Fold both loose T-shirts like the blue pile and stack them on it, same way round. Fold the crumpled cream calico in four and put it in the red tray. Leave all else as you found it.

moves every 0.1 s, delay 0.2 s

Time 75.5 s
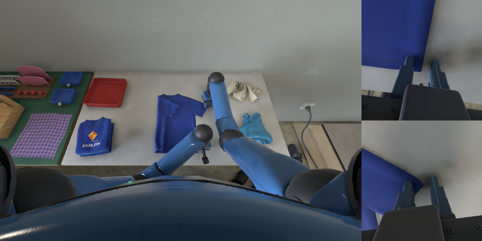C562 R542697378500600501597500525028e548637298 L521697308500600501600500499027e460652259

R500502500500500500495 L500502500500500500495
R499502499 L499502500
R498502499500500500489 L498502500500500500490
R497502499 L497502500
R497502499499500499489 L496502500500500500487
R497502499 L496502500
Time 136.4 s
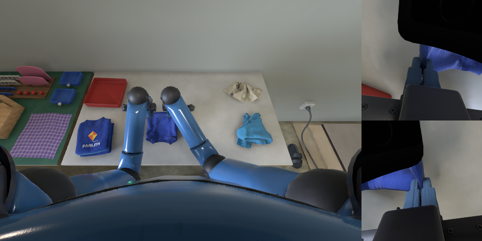C562 R489674352501597524501476597006e532646276 L458674351500597524499524403007e448651266

R500491500e500491499 L500490500e500491500
R500485500e501485499 L500484500e500484500
R500480500e500481499 L500480500e500480500
R500475499e500479500 L500475499e500479501
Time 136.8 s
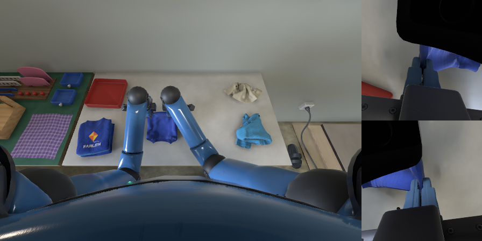C562 R489674352501597524501476597006e531646276 L458674351500597524499524403007e448652266

R500474499e499479501 L500474499e500479502
R500477500e500480500 L500477500e500480501
R500480500e500480500 L500481500e500480500
R500480500e500480499 L500481500e500480499
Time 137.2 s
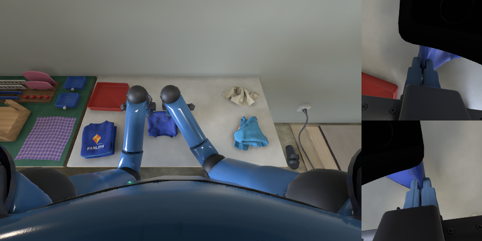C562 R489672352501597524501476597006e531646277 L458672351500597524499524403007e448652267

R500479500e500480500 L500479500e500480500
R500481500e501481499 L500480499e500480499
R500481500e501480499 L500480499e500480499
R501480500e501480499 L500480500e500480499
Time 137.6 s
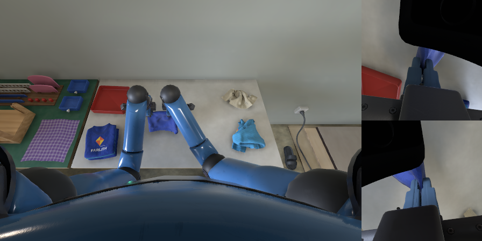C562 R489672352501597524501476597006e531646277 L458672351500597524499524403007e448652267

R500479500e500480499 L500480500e500480500
R500480500e500480499 L500480500e500480500
R500480500e500480499 L500480500e500480500
R500480500e501480499 L500480500e500480500
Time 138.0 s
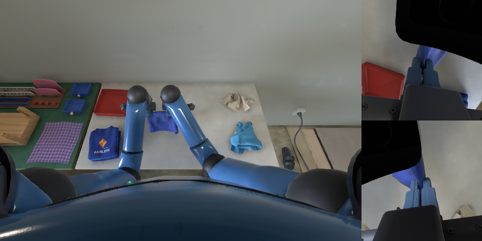C562 R489672352501597524501476597006e531646277 L458673351500597524499524403007e448652266

R500479499e500480499 L500479500e500480500
R500479499e500480499 L500479500e500480500
R500482500e501481499 L500482500e500480498
R500488500e502482498 L500488499e499482496
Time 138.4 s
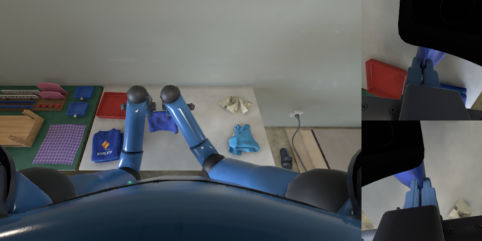C562 R489672352501597524501476597006e531646277 L458672351500597524499524403007e448652267

R501494500e502490498 L500494499e499489497
hold
R500499500
hold
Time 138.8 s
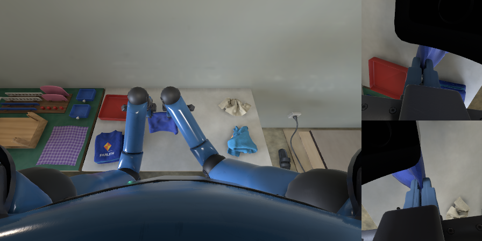C562 R489675352501597524501476597006e532646276 L458675351500597524499524403007e448651266

hold
hold
hold
hold
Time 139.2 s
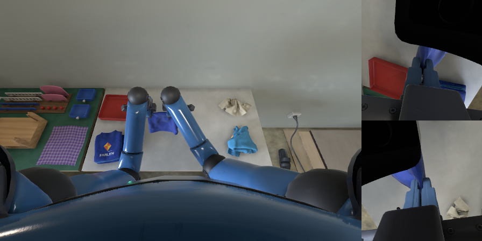C562 R489674352501597524501476597006e532646276 L458675351500597524499524403007e448651265

hold
hold
hold
hold
hold
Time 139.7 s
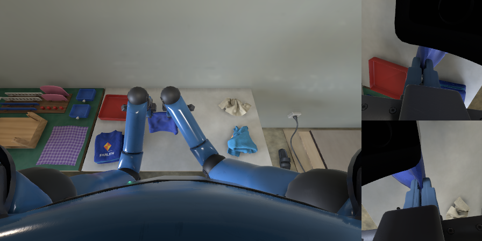C562 R489674352501597524501476597006e531646276 L458674351500597524499524403007e448651266

hold
hold
hold
B499502501
B498508503
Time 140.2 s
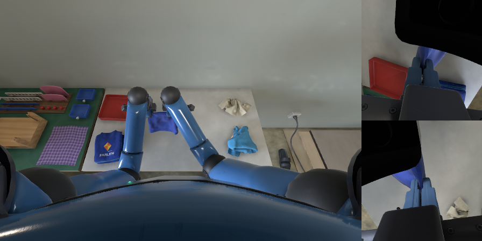C562 R489674352501597524501476597006e531646276 L458674351500597524499524403007e448651266

B497515505
B495522507
B493527509
B492533511
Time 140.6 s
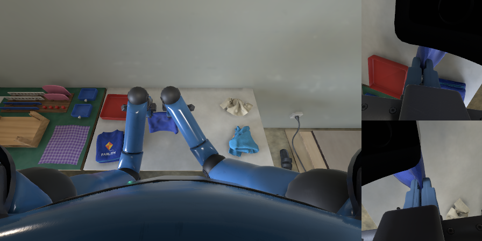C562 R488674352500597524501476597006e530646276 L457674351500597524498524403007e446651265

L497499499 B491538513
B490542515
B489544516
B488546516
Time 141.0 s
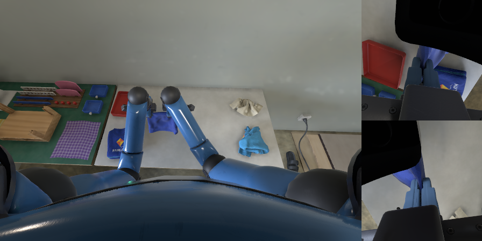C562 R489674352501597524501476597006e531646276 L458674351500597524499524403007e447651266

B487549517
B487550517
B488549517
B488548517
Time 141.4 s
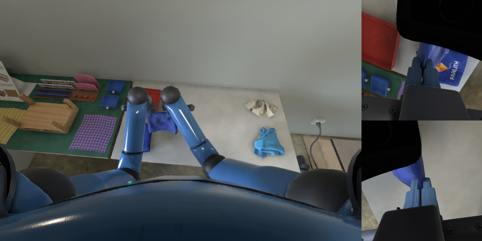C562 R489674351501597524501476597006e531646276 L458674351500597524498524403007e447651265

B488547516
B489544515
B491540514
B492536513
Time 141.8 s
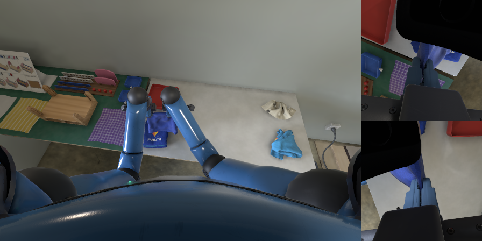C562 R489674352501597524501476597006e532646276 L458674351501597524499524403007e448651266

B492531511
B493525509
B495519507
B497513504
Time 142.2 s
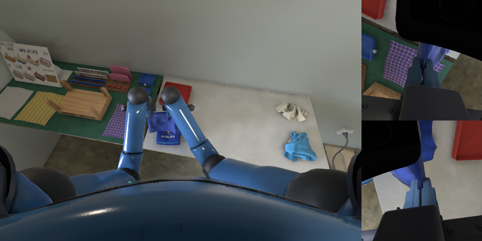C562 R490674352501597524501476597006e532646276 L458674351501597524499524403007e448651266

B499507502
hold
hold
hold
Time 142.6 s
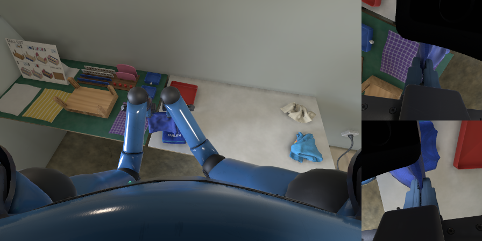C562 R490674352501597524501476597006e532646277 L458674352501597524499524403007e448651266

hold
hold
hold
hold
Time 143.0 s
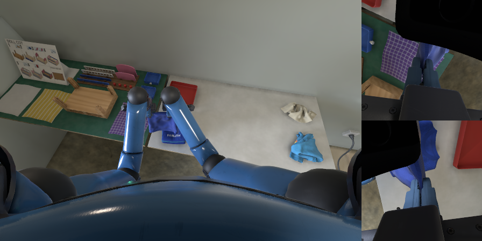C562 R489674351501597524501476597006e531646276 L458674351500597524498524403007e447651265

hold
hold
hold
hold
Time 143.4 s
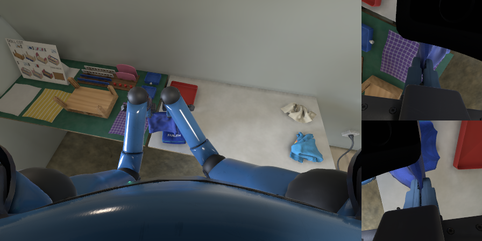C562 R489674352501597524501476597006e532646276 L458674351500597524498524403007e448651266

hold
hold
R501500502503500500500 L501500503503500500500
R503501506506500500500 L503501506506500500500
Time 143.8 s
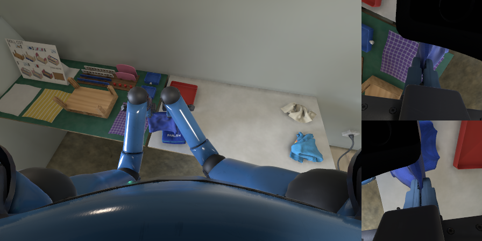C562 R489674352501597524501476597006e531646276 L458674351500597524498524403007e447651266

R506502509509500500500 L505502509508500500500
R507502511511500499500 L507502511511500500500
R507502511512501499500 L507503512512501499500
R507502512513501500500 L507502513513501499500
